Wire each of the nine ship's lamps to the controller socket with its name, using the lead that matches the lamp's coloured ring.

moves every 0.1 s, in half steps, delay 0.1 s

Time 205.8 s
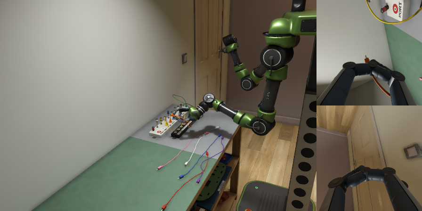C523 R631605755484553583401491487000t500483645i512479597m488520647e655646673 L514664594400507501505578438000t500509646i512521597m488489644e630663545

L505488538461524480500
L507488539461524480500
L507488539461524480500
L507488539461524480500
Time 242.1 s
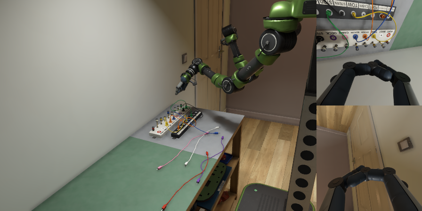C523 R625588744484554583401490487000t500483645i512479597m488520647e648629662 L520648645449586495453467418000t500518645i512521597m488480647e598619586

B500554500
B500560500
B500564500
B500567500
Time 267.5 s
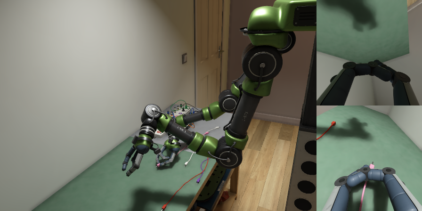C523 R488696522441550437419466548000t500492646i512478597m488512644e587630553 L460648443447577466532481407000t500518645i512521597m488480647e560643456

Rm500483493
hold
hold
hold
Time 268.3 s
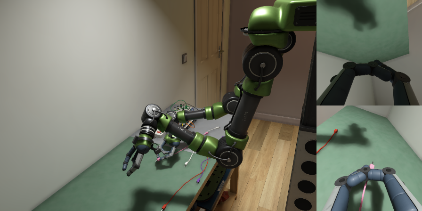C523 R490691523441550437419466548000t500493646i512478597m488512645e591632554 L461649444447578466532482407000t500518645i512521597m488480647e562643458

B500455500
B500447500
B500444500
B500449500
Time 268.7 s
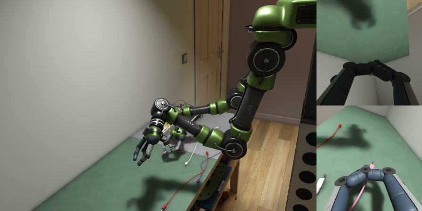C523 R502690543441549436419466548000t500493646i512478597m488512645e603632573 L473648464446577466532481407000t500518645i512521597m488480647e573643476

B500459500
B500475501
B500491500
hold
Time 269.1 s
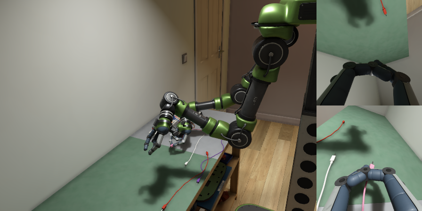C523 R508690554441549436419466548000t500493646i512478597m488512645e608632583 L480648475446577465532481407000t500518645i512521597m488480647e579643487

hold
hold
hold
hold
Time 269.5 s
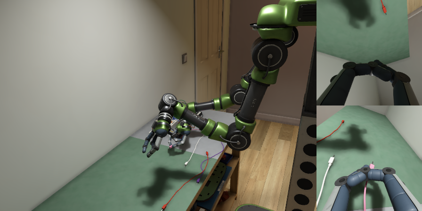C523 R507690552441550437419466548000t500493646i512478597m488512645e608632583 L478649473447577466532481407000t500518645i512521597m488480647e579643486

hold
hold
hold
hold
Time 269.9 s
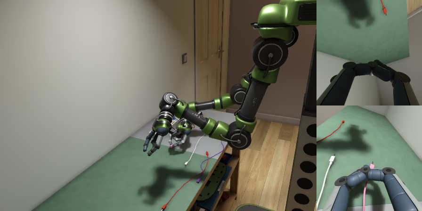C523 R508690553441550436419466548000t500493646i512478598m488512645e608632583 L479648474447577466532481407000t500518645i512521597m488480647e579643487

hold
hold
R504496502502498501500
R504490506511490505500
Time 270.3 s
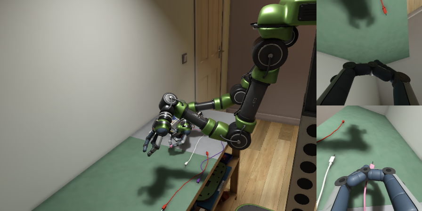C523 R508690553441550436419465548000t500493646i512478598m488512645e608632583 L479648473447577466532481407000t500518645i512521597m488480647e579643487

R504480513520478510500
R505470521527470513500
R507464526530466515500
R508456533532466516500
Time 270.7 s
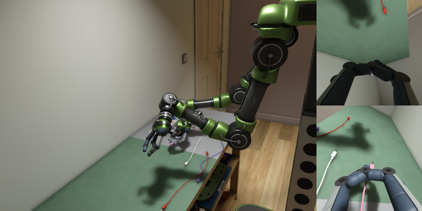C523 R508687555447555435416455531000t500493646i512478598m488512645e607631583 L479648473447577466532481407000t500518645i512521597m488480647e579643487

R510448538532466516500
R512440544531466518500
R513438547530468520500
R513440545530474526500
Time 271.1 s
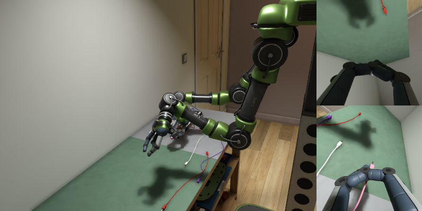C523 R510678562453561436418443506000t500493646i512478598m488512645e607631584 L479648473447577466532481407000t500518645i512521597m488480647e579643486

R514444543530478530500
R515446541530482533500
R514444538530482535500
R513446540530480533500
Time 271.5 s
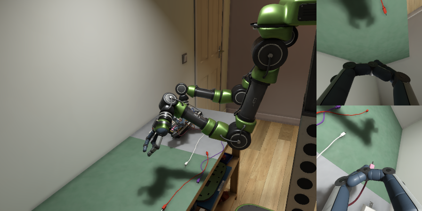C523 R512669569450563441430430486000t500493646i512478598m488512645e612634583 L479648473447577466532481407000t500518645i512521597m488480647e579643486

R513448542531478531500
R514454547534476526500
R517464555536474522500
R518476563538472514500
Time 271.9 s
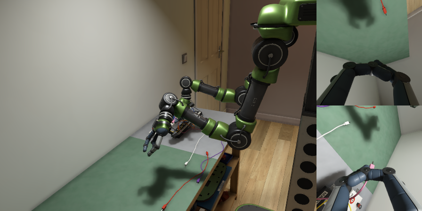C523 R514662577447565446445425464000t500493646i512478598m488512645e615635583 L479648473447577466532481407000t500518645i512521597m488480647e579643487

R519486570538470508500
R520492577537468503500
R520498581537468498500
R522498585535466493500
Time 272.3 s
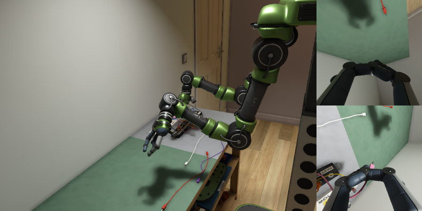C523 R516660589454574452456433440000t500493646i512478598m488512645e614635585 L479648473447577466532481407000t500518645i512521597m488480647e579643487

R522498589534466490500
R523498592531466491500
R524498590531466496500
R523498588532466503500
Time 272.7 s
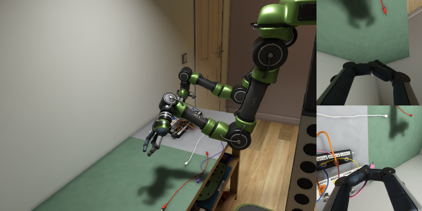C523 R520661604466584458467448421000t500493646i512478598m488512645e611633589 L479648473447577466532481407000t500518645i512521597m488480647e579643487

R522498585531466509500
R523500583531466513500
R523500583533466514500
R526500582532466516500
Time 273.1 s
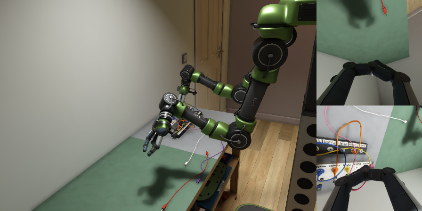C523 R524661618469589467487462409000t500493646i512478598m488512645e615634591 L479648473447577466532481407000t500518645i512521597m488480647e579643486

R524500581534466517500
R524500581534466517500
R524500581532466516500
R522506580532466516500
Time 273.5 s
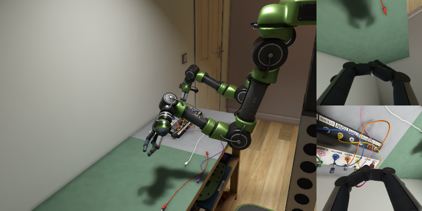C523 R527661632466591478508479403000t500493646i512478598m488512645e621637592 L479648473447577466532481407000t500518645i512521597m488480647e579643486

R521518573532466516500
R516540553532466516500
R513562529531466518500
R508576511531466518500
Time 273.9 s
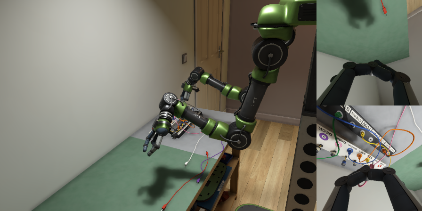C523 R529666642461591487529498404000t500493646i512478598m488512645e628640591 L479648474447577466532481407000t500518645i512521597m488480647e579643487

R504582500533466519500
R504584497533466519500
R504584496531466518500
R509582491526472515500
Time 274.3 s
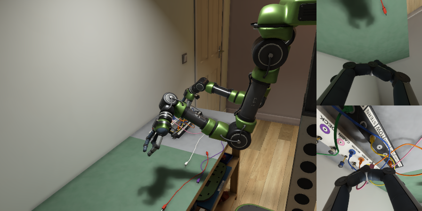C523 R530680642454589494546518413000t500493646i512478598m488512645e638643586 L479648473447577466532481407000t500518645i512521597m488480647e579643487

R516576486521478511500
R523554476514486507500
R527530469
R521512475
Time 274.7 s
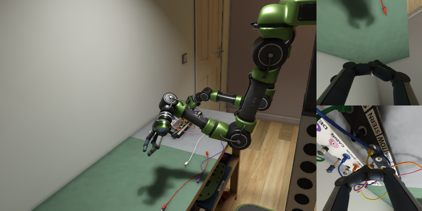C523 R532690639451587498554529421000t500493646i512478598m488512645e644644582 L479648474447577466532481407000t500518645i512521597m488480647e579643487

hold
hold
hold
hold
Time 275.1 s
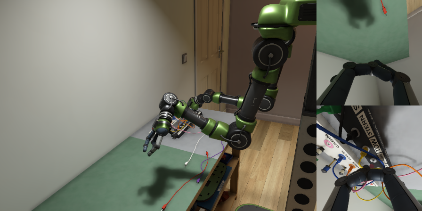C523 R534691637450587498554529421000t500493646i512478598m488512645e646645581 L479648473447577466532481407000t500518645i512521597m488480647e579643487

hold
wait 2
R504500497504500500500
R502502496507500499500
R500504496507500499500
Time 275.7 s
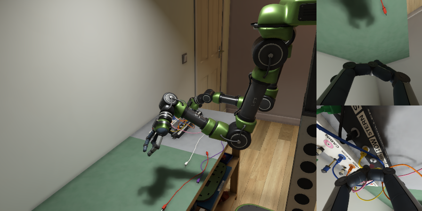C523 R534691637451587499554530421000t500493646i512478598m488512645e646645581 L479648474447577466532481407000t500518645i512521597m488480647e579643487

R497506496
R496508496
R495508497
R496508498
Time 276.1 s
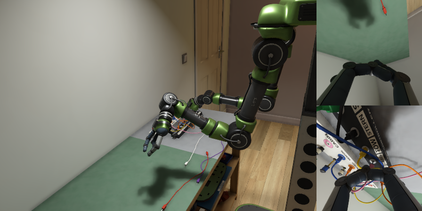C523 R533692637451587501554532422000t500493646i512478598m488512645e646645581 L479648473447577466532481407000t500518645i512521597m488480647e579643487

R500508500
R503510499
R504512500
R504512500
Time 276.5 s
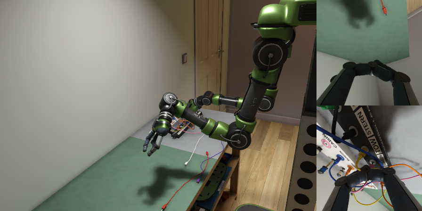C523 R533694637451587501554532422000t500493646i512478598m488512645e646645581 L479648473447577466532481407000t500518645i512521597m488480647e579643487

hold
hold
hold
R503506499
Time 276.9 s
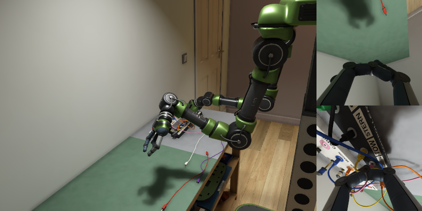C523 R533695637451587501554532422000t500493646i512478598m488512645e646645581 L479648473447577466532481407000t500518645i512521597m488480647e579643487

R503512499
R503516499
R503518499
R503520499
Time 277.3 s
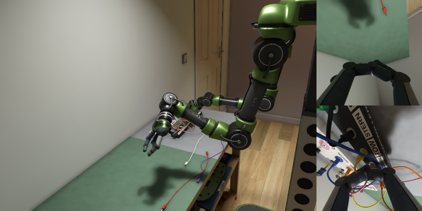C523 R533696637450587502554532422000t500493646i512478598m488512645e646645581 L479648473447577466532481407000t500518645i512521597m488480647e579643487

R503522499
R503522499
R503524499
hold
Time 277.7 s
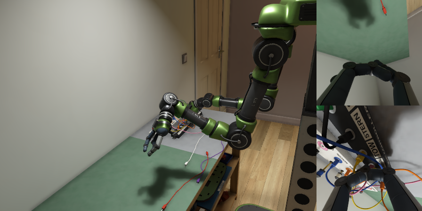C523 R533697637450586502554533422000t500492646i512478598m488512644e645645581 L479648473447577466532481407000t500518645i512521597m488480647e579643487

hold
hold
R503512499
R504502500
R503496499
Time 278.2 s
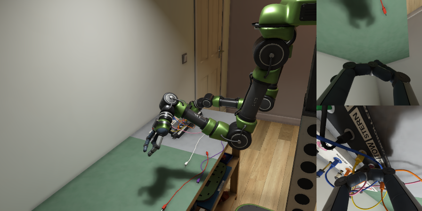C523 R533697637450587501554532422000t500492646i512478597m488511644e645645581 L479648473447577466532481407000t500518645i512521597m488480647e579643487

R503492499
R503492499
hold
hold
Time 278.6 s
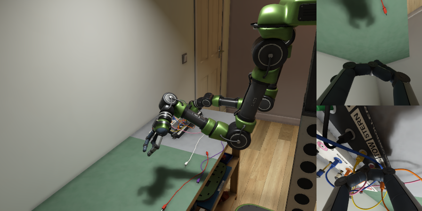C523 R533696637451587501554531422000t500492646i512478598m488512645e645645581 L479648474447577466532481407000t500518645i512521597m488480647e579643487

R503494499
hold
hold
Rt500486500m500510499
Rt500489498m500508498
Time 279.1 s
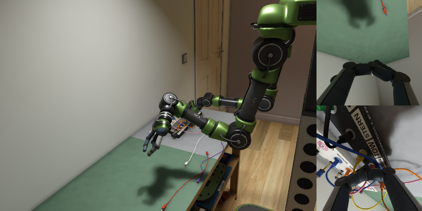C523 R533696637451587501554531422000t500492646i512478598m488512645e646645581 L479648474447577466532481407000t500518645i512521597m488480647e579643487

Rt500490497m500508498
Rt500495500m500507501
Rt500499501m500503503
Rt500501501m500500503
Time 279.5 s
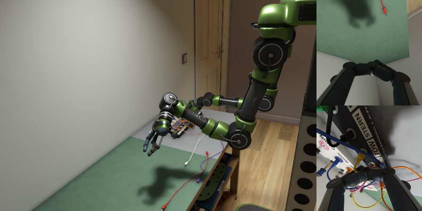C523 R533696637451587501554532422002t500481644i512478597m488521643e646645581 L479648473447577466532481407000t500518645i512521597m488480647e579643487

Rt500502501
Rm500499501
hold
Rm500500501
hold
